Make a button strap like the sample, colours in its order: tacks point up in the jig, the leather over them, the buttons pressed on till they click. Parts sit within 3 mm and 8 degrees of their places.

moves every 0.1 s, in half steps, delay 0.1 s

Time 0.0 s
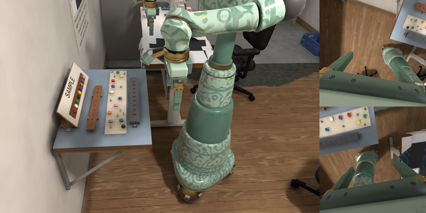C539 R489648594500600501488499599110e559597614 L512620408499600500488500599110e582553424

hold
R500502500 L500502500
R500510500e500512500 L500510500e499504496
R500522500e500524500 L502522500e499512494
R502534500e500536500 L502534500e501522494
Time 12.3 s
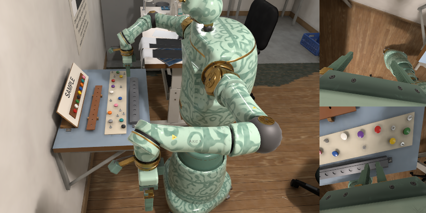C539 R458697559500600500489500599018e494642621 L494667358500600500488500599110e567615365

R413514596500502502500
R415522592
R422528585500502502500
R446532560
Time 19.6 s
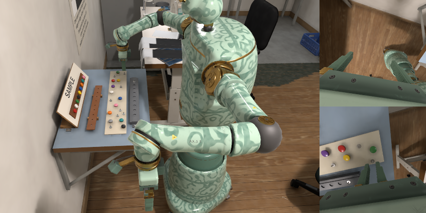C539 R451707585500600500491500600019e507642630 L495667358500600500488500599110e567615365

R500526500
R500510500
hold
hold
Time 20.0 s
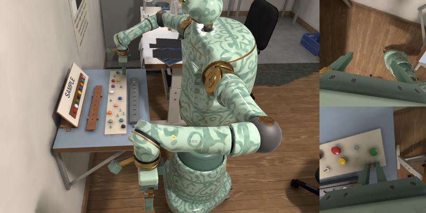C539 R451712585500600500491500600019e506644629 L494667358500600500488500599110e567615365

R502498500500500500482
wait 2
R500500500
R500496500
R500480500
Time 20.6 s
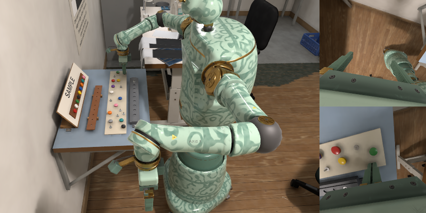C539 R451712585500600500491500600002e507644629 L494667358500600500488500599110e567615365

R503462494500500498500
R519456466501500492500
R535462432502500488500
R546478411502500486500
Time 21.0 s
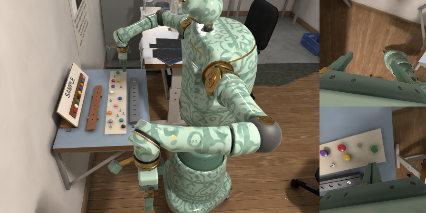C539 R452706582502600500491500600002e506643629 L494667358500600500488500599110e567615365

R549492403502500484500
R551500404502500484500
R548502407500500484500
R540500426500500486500
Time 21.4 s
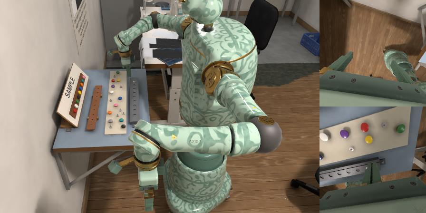C539 R462703563512599502491499600002e495645622 L494667358500600500488500599110e567615365

R527500447502500488500
R514500474
hold
R502500500498500500500
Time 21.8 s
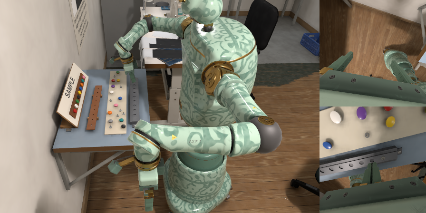C539 R468704551520598503491499600002e488646614 L494667358500600500488500599110e567615365

hold
hold
R500512500
R502524502
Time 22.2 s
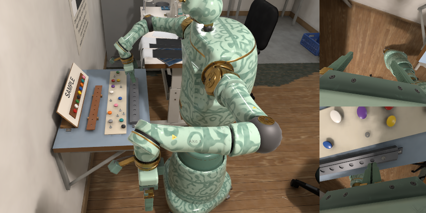C539 R468704551521598502491500600002e488646615 L494667358500600500488500599110e567615365

R502524502
R502518500
R498510500
R496504499500500502500
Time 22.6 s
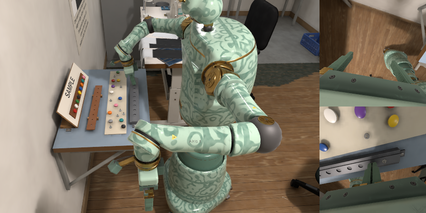C539 R469708551521598502491500600002e489648614 L494667358500600500488500599110e567615365

R498502500498500512500
R500502500497500522500
R502502500498500528500
R502502500499500526500
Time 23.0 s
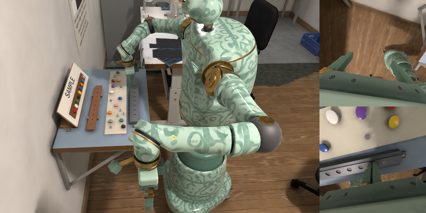C539 R468709551513599501491500600002e490649616 L495667358500600500488500599110e567615365

R502502500498500516500
hold
hold
hold
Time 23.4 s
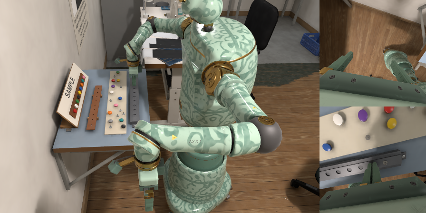C539 R468709551500600500491500600002e493650618 L495667358500600500488500599110e567615365

R502500500500500500516
hold
hold
hold
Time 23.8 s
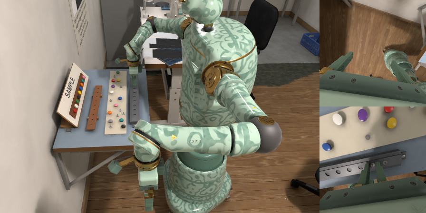C539 R469709551500600500491500600018e493650618 L494667358500600500488500599110e567615365

R500490502
R500472502
R482466516
R448474542
R421490564
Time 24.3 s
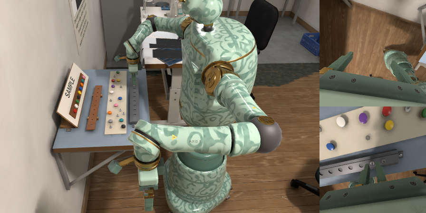C539 R467705552500600500491500600018e493647619 L494667358500600500488500599110e567615365

R412502571
R412510573
R414512572
R425510563
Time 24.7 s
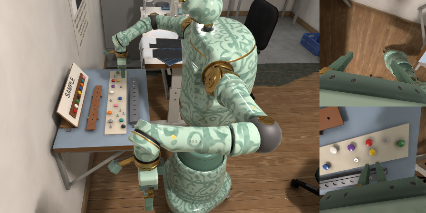C539 R450705566501600500491500600018e496645622 L494667358500600500488500599110e567615365

R446506545
R466504526
R486502512
R498500504
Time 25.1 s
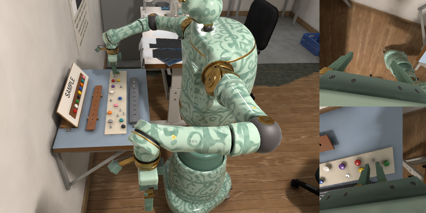C539 R438706576501600500491500600018e494646620 L494667358500600500488500599110e567615365

hold
hold
R500516498
R501530496
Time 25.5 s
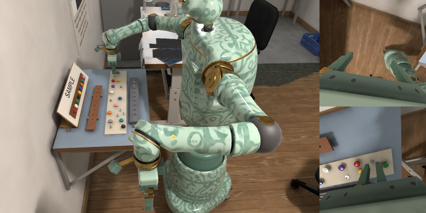C539 R437707577500600500491500600018e494646620 L494667358500600500488500599110e567615365

R500530498
R500520500
R502510500
hold
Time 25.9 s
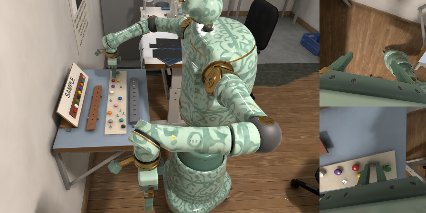C539 R437712576500600500491500600018e494649619 L494667358500600500488500599110e567615365

hold
R500500500500500500482
hold
hold
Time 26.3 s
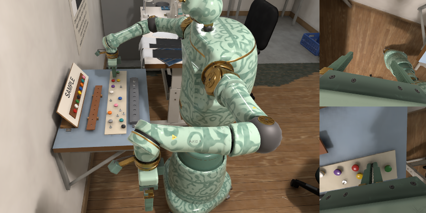C539 R437712576500600500491500600003e494649619 L494667358500600500488500599110e567615365

hold
R502496500
R502480500
R504464497500500498500
R523456475501500494500
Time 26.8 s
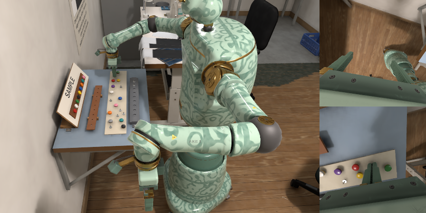C539 R437711576500600500491500600003e494648620 L494667358500600500488500599110e567615365

R547460450501500492500
R563476432501500490500
R572492425500500488500
R573500423500500486500
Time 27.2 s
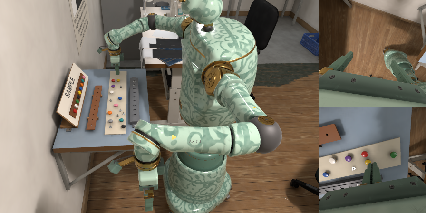C539 R446703567504600501491499600003e493645619 L494667358500600500488500599110e567615365

R573500423500500486500
R573500423502500486500
R570500426502500486500
R556500441502500488500
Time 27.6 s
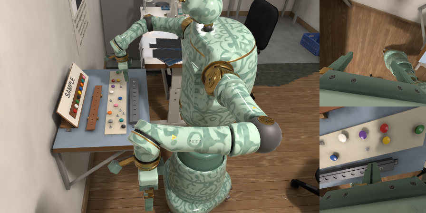C539 R460704551514599502491500600003e487646614 L494667358500600500488500599110e567615365

R539500461499500490500
R521500480
hold
hold
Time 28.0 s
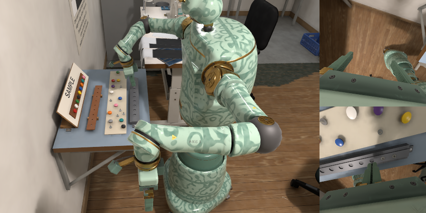C539 R469704542520598502491500600003e483646608 L494667358500600500488500599110e567615365

hold
R500512500
R500524500
R500524500
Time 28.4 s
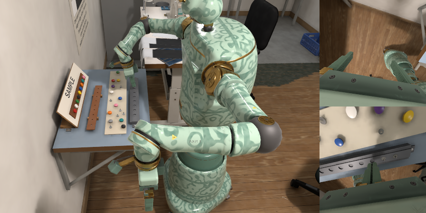C539 R469706542521598502491500600003e483647608 L494667358500600500488500599110e567615365

R500518500
R498510500
R496504499500500502500
R498500500498500512500
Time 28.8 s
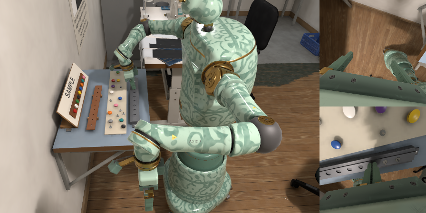C539 R469709542520598502491500600003e483649608 L494667358500600500488500599110e567615365

R500502500497500522500
R502502502498500528500e518512518
R502502502499500526500
R502502500498500516500
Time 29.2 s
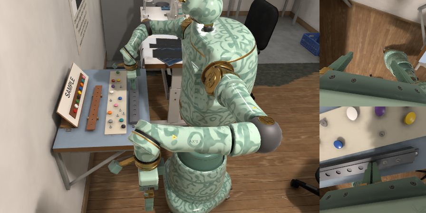C539 R469709542505600501491500600003e486650610 L495667358500600500488500599110e567615365

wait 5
R502500500
hold
hold
R502500502
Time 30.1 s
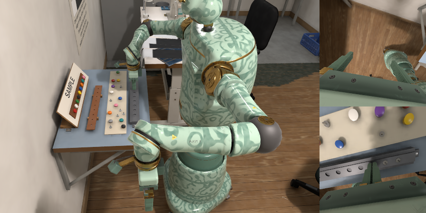C539 R469710542500600500491500600003e487651611 L494667358500600500488500599110e567615365

hold
R502500500500500500516
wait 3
R500496500
R500484500
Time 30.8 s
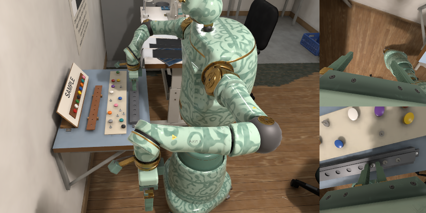C539 R469710542500600500491500600019e487651612 L494667358500600500488500599110e567615365

R496472503
R470472514
R444482527
R425498533
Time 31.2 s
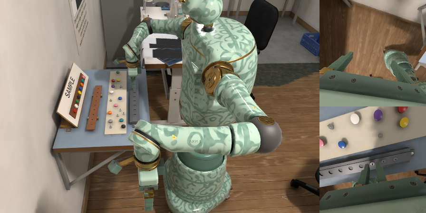C539 R467705543500600500491500600019e487649612 L495667358500600500488500599110e567615365

R423508534
R440512529
R461508519
R481504508
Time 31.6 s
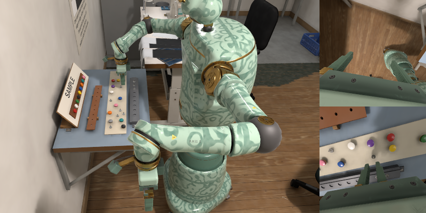C539 R452706550501600500491500600019e487648613 L494667358500600500488500599110e567615365

hold
hold
hold
R500512500
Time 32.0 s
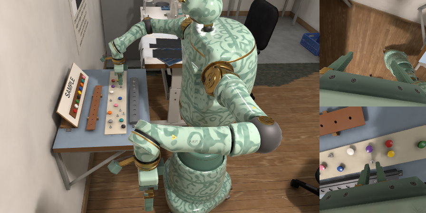C539 R450707550500600500491500600019e487649612 L494667358500600500488500599110e567615365

R500526500
R500528500
R500520500
R502510500
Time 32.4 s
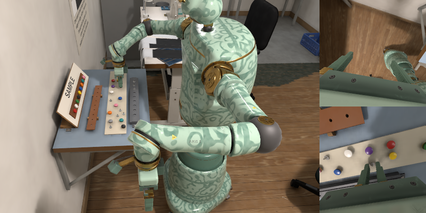C539 R449711550500600500491500600019e487651612 L494667358500600500488500599110e567615365

R502504500
hold
R500500500500500500482
hold
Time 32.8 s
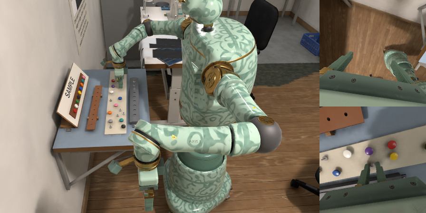C539 R450712550500600500491500600017e487651612 L494667358500600500488500599110e567615365

hold
hold
R502496500
R502480500
R507462495500500498500
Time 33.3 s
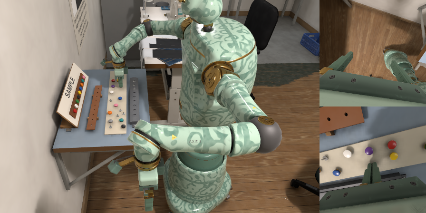C539 R450712550500600500491500600002e487651612 L494667358500600500488500599110e567615365

R532456474501500490500
R557462451502500484500
R575478435502500482500
R579494434503500480500
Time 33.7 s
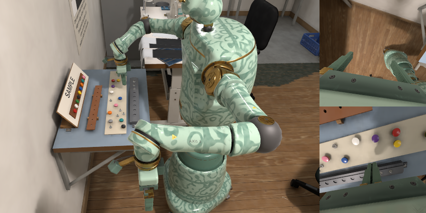C539 R458704543507600501491500600002e484647610 L494667358500600500488500599110e567615365

R565500446501500480500
R545500462500500482500
R525500479
R509500493501500496500
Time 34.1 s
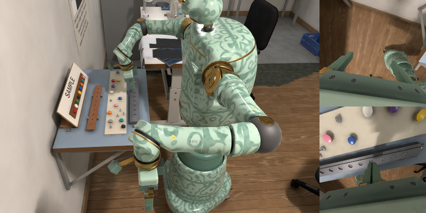C539 R470704533520598502491500600002e479647602 L494667358500600500488500599110e567615365

hold
hold
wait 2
R502512500
R502524500e506524499
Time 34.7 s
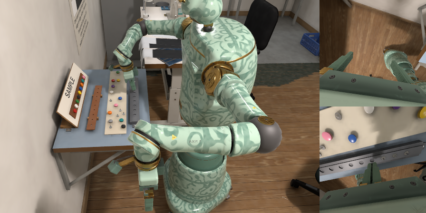C539 R470704533521598502491500600002e478647601 L494667358500600500488500599110e567615365

R500524500
R500518500
R498510500
R496504499500500502500
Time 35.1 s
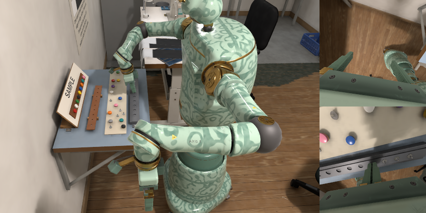C539 R470708533521598502491500600002e479650601 L494667358500600500488500599110e567615365

R498502500498500512500
R502502500497500522500
R504502501496500528500
R504502501496500528500
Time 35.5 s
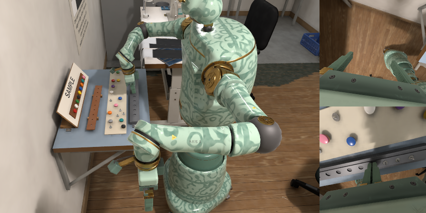C539 R470709533513599501491500600002e480651602 L494667358500600500488500599110e567615365

R502502500498500518500
hold
hold
R502500500502500498516
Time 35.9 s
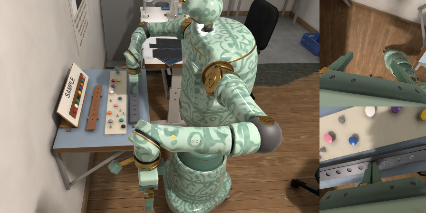C539 R470709533499600500491500600002e482652604 L495667358500600500488500599110e567615365

hold
R502500500500500500500
hold
R500496502
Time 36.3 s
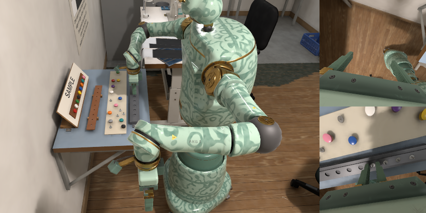C539 R470710532500600500491500600018e481652604 L494667358500600500488500599110e567615365

R496478499
R487462494
R449470475
R411490458
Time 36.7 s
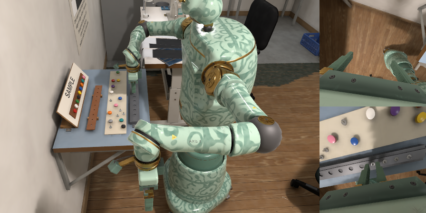C539 R469706532500600500491500600018e480649603 L494667358500600500488500599110e567615365

R390506449
R390512449e471516426
R411512458
R439508472
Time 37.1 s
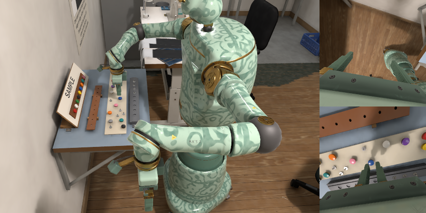C539 R448705523501600500491500600018e474650590 L494667358500600500488500599110e567615365

R470504486
hold
R500500500
hold
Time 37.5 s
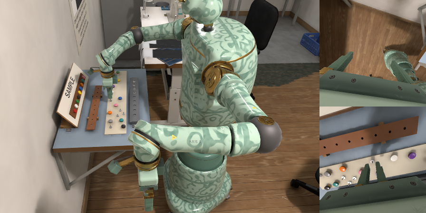C539 R440707519501600500491500600018e472651584 L494667358500600500488500599110e567615365

hold
hold
R498514500
R496530499
R498530500
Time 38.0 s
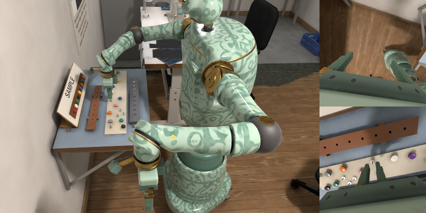C539 R440708519500600500491500600018e472651583 L494667358500600500488500599110e567615365

R500522500
R502510500
hold
hold
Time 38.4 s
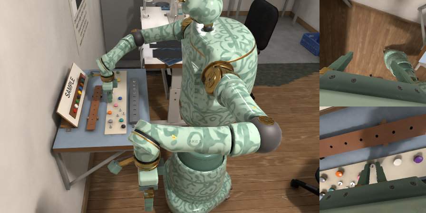C539 R440713519500600500491500600018e473654583 L494667358500600500488500599110e567615365

R500500500500500500482
hold
hold
hold
R502486500
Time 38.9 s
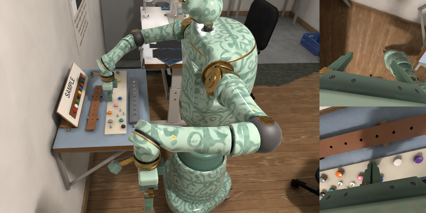C539 R439713519500600500491500600002e473654583 L494667358500600500488500599110e567615365

R506464501500500498500
R529454506501500494500
R571460513502500488500
R604474520502500482500
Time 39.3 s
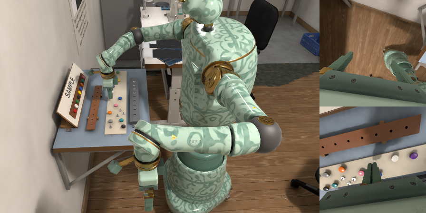C539 R442707519502600500491500600002e472651584 L494667358500600500488500599110e567615365

R618488521503500478500e511494538
R609500518503500478500
R585502513503500480500
R555500509500502484500
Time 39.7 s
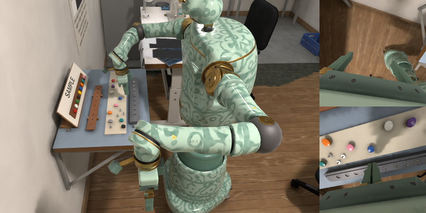C539 R464704523514599502491500600002e474649592 L495667358500600500488500599110e567615365

R526500505
R508500501
hold
hold
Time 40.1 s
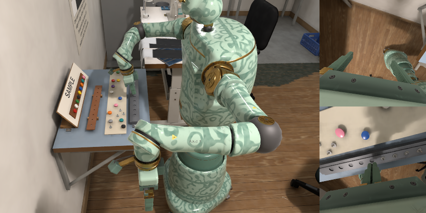C539 R471704524521598501492500600002e475648593 L494667358500600500488500599110e567615365

hold
R500512500
R500524500
R502524500
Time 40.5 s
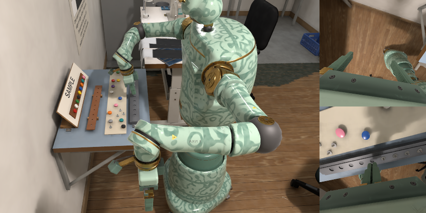C539 R471705524521598501492500600002e475649593 L494667358500600500488500599110e567615365

R500516500
R498510500
R498506500500500502500
R498502500498500512500
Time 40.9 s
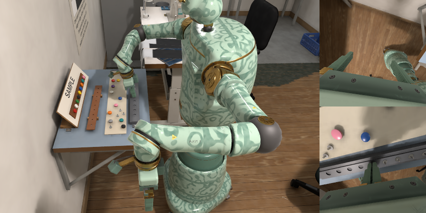C539 R471709524521598501492500600002e475652593 L494667358500600500488500599110e567615365

R500502500499500522500
R504502501498500528500
R506502501496500528500
R504500501498498516500
